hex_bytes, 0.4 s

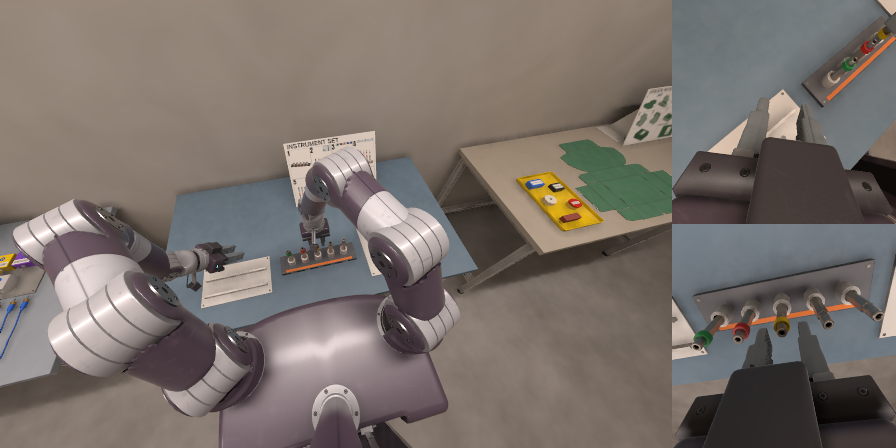R -71 752 399, 0 100 0, 97 0 23, 33. L -349 712 340, 41 74 54, 80 -1 -60, 34. Base. Camera 890, 0 84 54, 100 0 0

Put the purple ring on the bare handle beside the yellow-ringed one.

7A7B4B692800800800A6F800800800800800800A2D800800800
